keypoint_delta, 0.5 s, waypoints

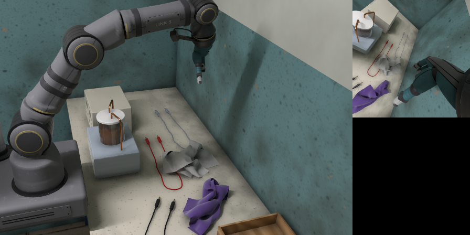R 85 449 1010, 7 95 -30, 8 30 95, 61, tips 13 -11 103, 13 89 104, 5 37 62. Base. Camera 836, 2 50 87, 100 -4 0

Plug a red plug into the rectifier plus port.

R381579624594523700413483569t500500500i501500500m500500500 B500500500
